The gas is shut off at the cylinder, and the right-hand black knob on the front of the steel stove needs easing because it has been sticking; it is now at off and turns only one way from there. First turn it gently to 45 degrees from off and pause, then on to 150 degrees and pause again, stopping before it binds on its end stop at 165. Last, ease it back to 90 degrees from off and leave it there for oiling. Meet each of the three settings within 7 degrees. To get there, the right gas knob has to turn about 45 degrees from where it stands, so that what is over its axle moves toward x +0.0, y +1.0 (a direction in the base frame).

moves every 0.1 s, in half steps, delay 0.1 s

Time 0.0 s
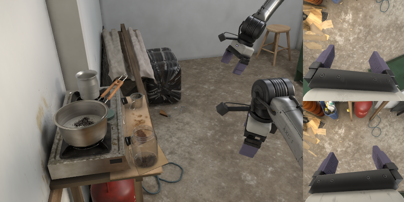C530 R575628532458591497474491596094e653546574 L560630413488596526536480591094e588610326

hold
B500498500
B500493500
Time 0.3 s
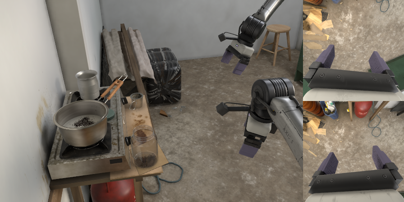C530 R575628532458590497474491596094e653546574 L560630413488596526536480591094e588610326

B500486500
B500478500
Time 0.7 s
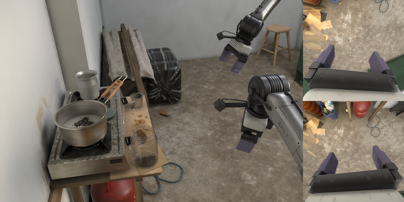C530 R574628538458590497474491596094e653546579 L560630419488596526536480591094e588610331

B500458501
B500452501
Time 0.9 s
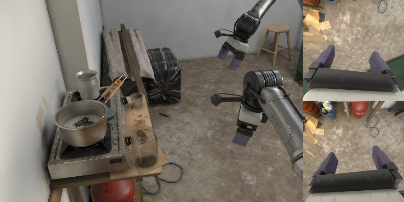C530 R573628546458590497474491596094e652546586 L558630427488596526536480591094e587610339

B500446500
B500441500
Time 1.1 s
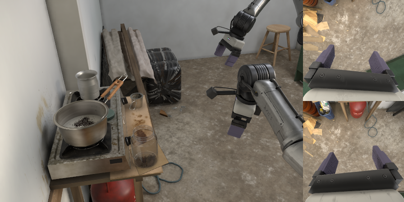C530 R571628556458590497474491596094e650546596 L557630437488596526536480591094e585610348

B500436500
B499433501
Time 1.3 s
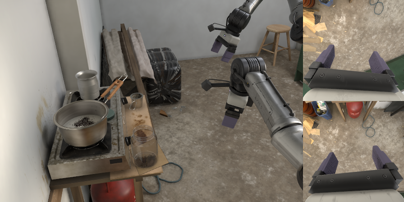C530 R569628569458590497474491596094e648546608 L555630450488596526536480591094e584610360

B499430501
B500428501
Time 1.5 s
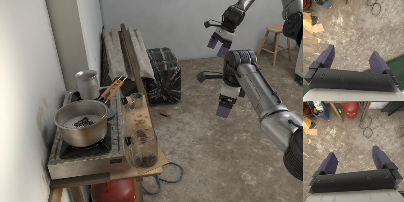C530 R568628583458590497474491596094e646546622 L553630464488596526536480591094e582610374

B500426500
B500426500
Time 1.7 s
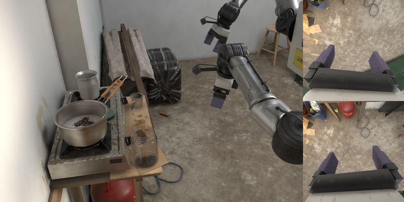C530 R565628598458590497474491596094e644546637 L551630479488596526535480591094e580610389

B500425500
B499426501
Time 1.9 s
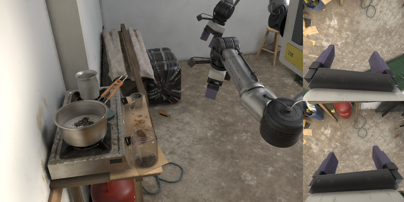C530 R563628614458591497474491596094e642546652 L549630495488596526535480591094e578610404

B499427501
B500429501
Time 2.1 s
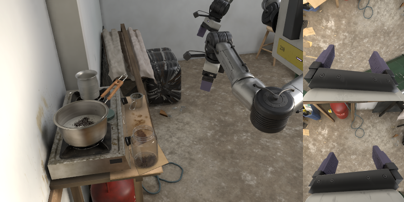C530 R561628629458590497474491596094e640546668 L547630510488596526535480591094e576610420

B500431500
B499435500
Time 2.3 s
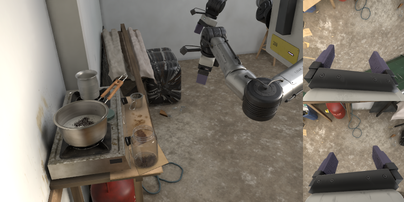C530 R559628644458590496473491596094e637546683 L545630525488596526535480591094e574610435

B499439500
B500444501
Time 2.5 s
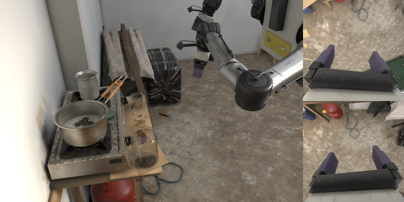C530 R557628658458590497473491596094e636546696 L543630539488596526535480591094e572610449

B500449501
B500455500
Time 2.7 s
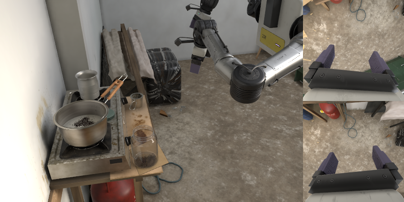C530 R555628669458590496473491596094e634546708 L541630550488596526535480592094e570610460

B500461500
B499468500
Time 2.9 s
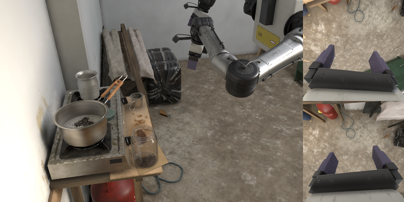C530 R554628678458591496473491596094e632546718 L540630559488596526535480591094e569610470

B499475500
B500482500
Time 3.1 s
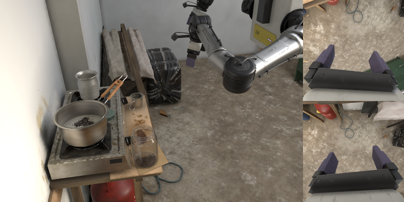C530 R553628684458590496473491596094e631546725 L539630565488596526535480591094e568610477

B500489500
hold
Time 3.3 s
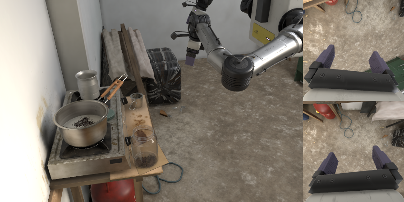C530 R553628688458590496473491596094e631546729 L539630569488596526535480592094e568610481

hold
hold
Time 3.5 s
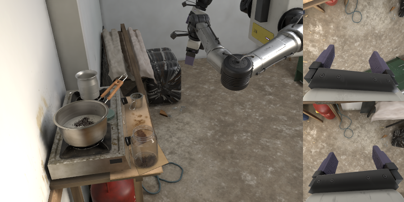C530 R553628688458591496473491596094e631546730 L539630569488596526535480591094e567610483

hold
hold
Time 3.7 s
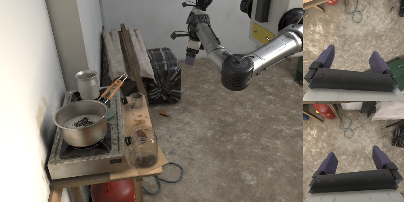C530 R553628687458590496473491596094e631546730 L539630569488596525535480592094e568610482

hold
hold
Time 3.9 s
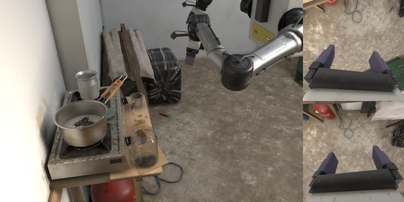C530 R553628688458590496473491596094e631546730 L539630569488596526535480591094e568610482

R479508499492504506462 L488512504500498506500
R459520497482510511500 L473524510501498511500
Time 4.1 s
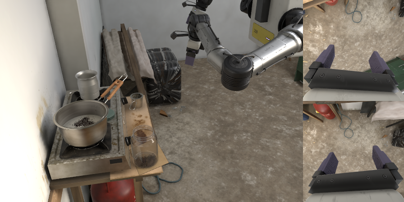C530 R552628688457590496474492596094e631546730 L539630569487596526535480592094e568610482

R438536490472518516500 L457540515503496518500
R427548480464524520500 L446550518502494524500
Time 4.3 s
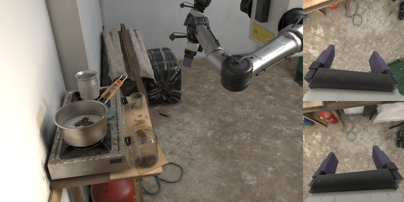C530 R547631687453588491478499598094e629550732 L535633570482595526535482592094e567611483

R428554463462528519500 L441556518502494526500
R437554449465528516500 L441556520501494528500
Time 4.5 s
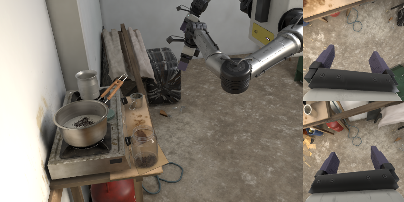C530 R539636685446583484487511599082e624560736 L529639572473593526535484593094e567614484

R444550435470528515500 L441556520503494528500
R446544427472526514500 L441554520503494528500
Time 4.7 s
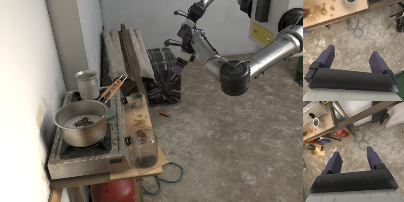C530 R533642679440577480496523597064e618573739 L523645574464590526534487593094e567617486

R441538423472526516500 L441554520503494528500
R438536422472526516500 L441554520503494528500
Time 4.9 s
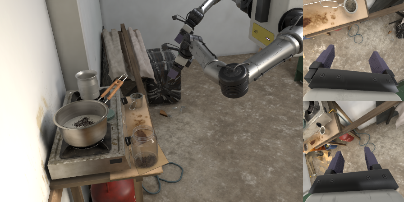C530 R527646671435572478504532594056e611586740 L517650576455585526533490594094e568621488

R434536421472524516500 L441554520504494527500
R431538424472522514500 L441554518502492526500
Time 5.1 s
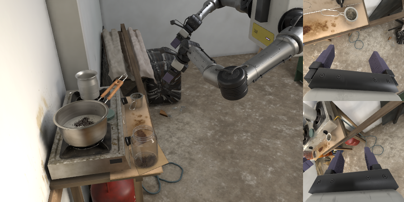C530 R520650663429566477511543590056e604599738 L510656578446580525532492594094e568625491

R430544426473518510500 L441554520501494528500
R432548431477516507500 L441554520503494528500
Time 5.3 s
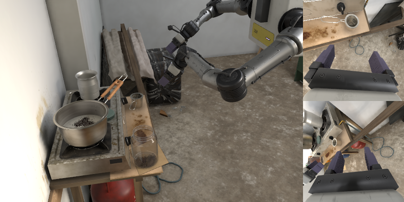C530 R513654655424560476515552584056e597612733 L504662580438575524530494595094e568628494

R434552432480514504500 L442554521503494528500
R436552432482512503500 L445552520504494527500
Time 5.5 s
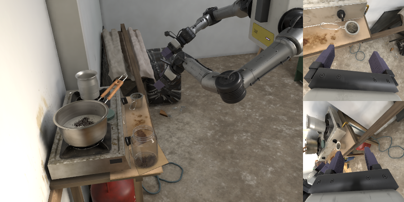C530 R506659647422557475518559578056e591623727 L498667582431568523529496596094e568632498

R443546437487510500500 L448546516502494524500
R451536446492508499500 L458540513502494520500
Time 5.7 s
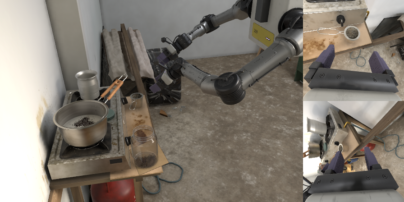C530 R499665640420555475521564574056e586633719 L492673584424561523527498596094e569637503

R463522460 L469528511501496515500
R475512475497502501500 L480518508501498511500
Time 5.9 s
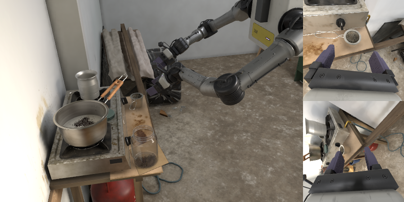C530 R495668635420555476524566571056e582640712 L488677586420556521525500597094e569640507

R487504489 L491510503
L497504501501500503500
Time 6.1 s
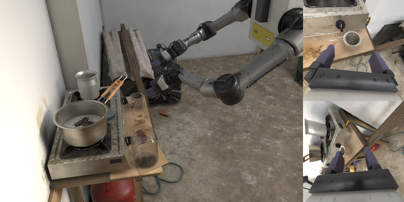C530 R492669632420554476524566571056e580642709 L486678586418554521525501597094e570641510

R500500500
hold
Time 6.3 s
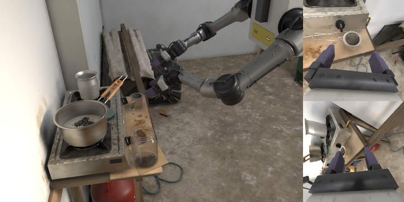C530 R492669632420554476523567571056e579642708 L486678586418553521525500597094e570642510

hold
hold
L489518503501500504500
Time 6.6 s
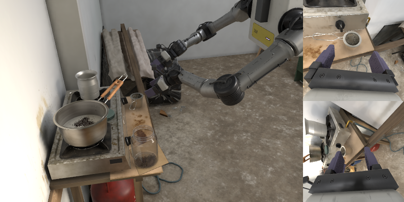C530 R492669632420554476523566571056e579642708 L486678586418553521525500597094e570642510

L477538505503500509500
L468556506504498514500
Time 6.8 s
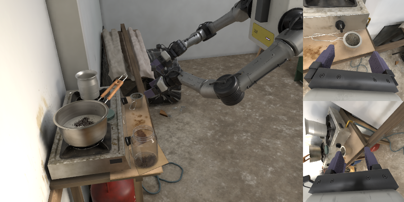C530 R492669632420554476523567571056e579642708 L484681586417551521525500597094e570643511

L462560506505498516500
L455560508505500516500
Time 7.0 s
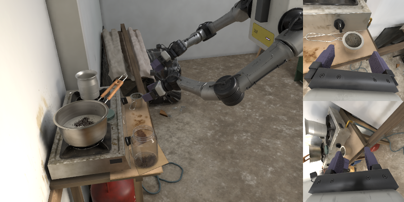C530 R492669632420554476523566571056e579642708 L480687587414546522524500597094e571646515

L450554511504500514500
L449542513
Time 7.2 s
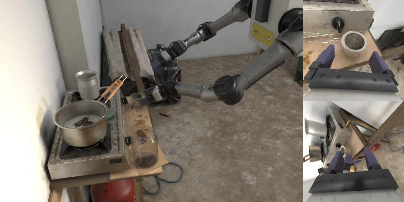C530 R492669632420554476524566571056e579643708 L475693588412541523525500597094e573649522

L456530513
L468518508
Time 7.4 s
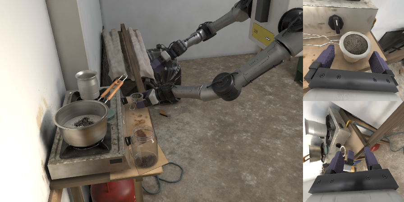C530 R492669632420554476523566571056e579643708 L470697589411539523525500597094e573649531

L480510504500500500500
L491504501
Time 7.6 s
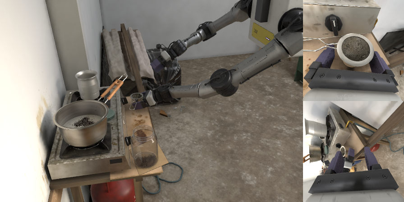C530 R492669632420554476523566571056e579642708 L467698590411539523525500597094e572648538

hold
hold
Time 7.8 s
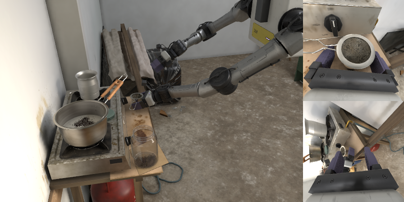C530 R492669632420554476523566571056e579642708 L467699590411539523525500597094e571647540

L498500499500500500462
hold
hold
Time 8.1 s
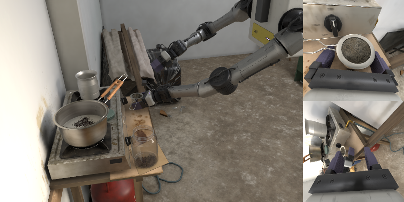C530 R492669632420554476523566571056e579642708 L467699590411539523525500597094e571647540

hold
hold
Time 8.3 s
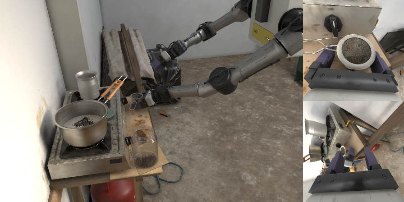C530 R492669632420554476523566571056e579642708 L466699590411539523525500597094e571647540

hold
hold
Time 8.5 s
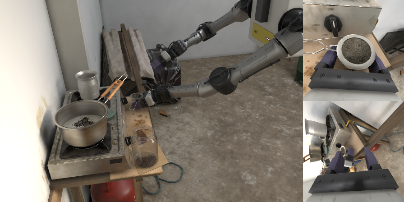C530 R492669632420554476523566571056e579642708 L466699590411539523525500597076e571647540

hold
hold
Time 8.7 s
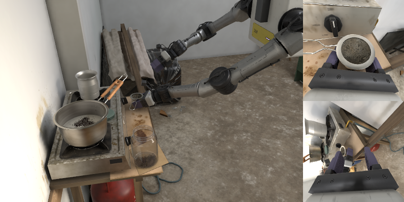C530 R492669632420554476523566571056e579642708 L466699590411539523525500597064e571647540

hold
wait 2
R499500496 L501492498
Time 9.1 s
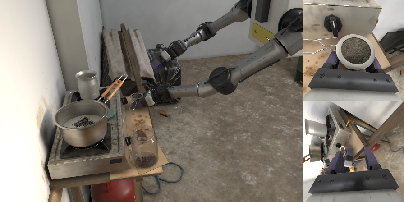C530 R492669632420554476523566571056e579642708 L466699590411539523525500597064e571647540

R499502491497502501500 L503484492
R496506480495504503500 L506478475
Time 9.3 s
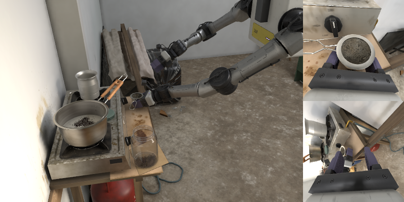C530 R492669632420554476523567571056e579643708 L467698590411539523525500597064e571647540

R494510468491506503500 L511480455
R492512453486508504500 L514488433
